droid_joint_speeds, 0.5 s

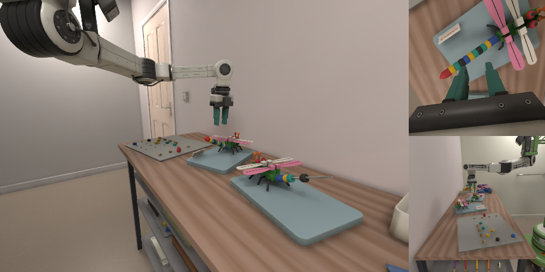R joints -44 81 85 75 -76 -94 63, 891 50 192, 0 8 -100, 100 -7 0, 33. Torso joints 517. Base. Camera 344 -579 325, 57 79 -23, 81 -59 -1

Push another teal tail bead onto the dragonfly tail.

[0.00, 0.00, 0.00, 0.00, 0.00, 0.00, 0.00, 0.65, 0.000, 0.006, 0.202, 0.443]
